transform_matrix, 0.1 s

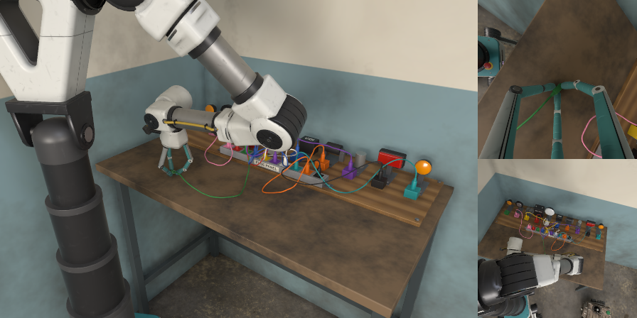R 375 -111 14, 31 20 -93, 87 -46 19, 13, tips 0 -11 199, 13 8 199, -10 6 199. Base. Camera -655 -488 608, 88 13 -46, 14 -99 -1
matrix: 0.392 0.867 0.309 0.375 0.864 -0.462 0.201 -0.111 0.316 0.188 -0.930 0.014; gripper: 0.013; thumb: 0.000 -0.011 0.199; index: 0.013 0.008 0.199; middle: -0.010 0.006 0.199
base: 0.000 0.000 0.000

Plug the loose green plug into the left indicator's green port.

matrix: 0.393 0.867 0.307 0.375 0.864 -0.462 0.199 -0.112 0.315 0.187 -0.931 0.017; gripper: 0.000; thumb: 0.000 -0.005 0.196; index: 0.002 0.001 0.195; middle: -0.001 0.000 0.195
